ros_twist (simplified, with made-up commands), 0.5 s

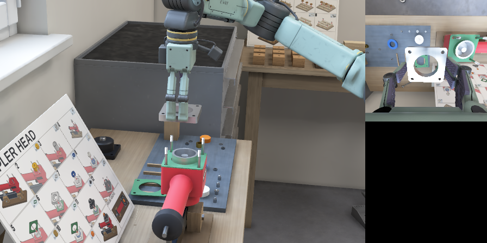R 731 38 226, 0 0 -100, 25 97 -1, 83. Base. Camera 869 1217 628, -11 -93 -34, -99 11 3

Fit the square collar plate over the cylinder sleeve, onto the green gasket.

twist: {linear: {x: 0.004, y: 0.200, z: -0.004}, angular: {x: 0.00, y: 0.00, z: 0.00}}
gripper: {position: 0.075}
cmd_vel: {linear: {x: 0.000, y: 0.000}, angular: {z: 0.000}}
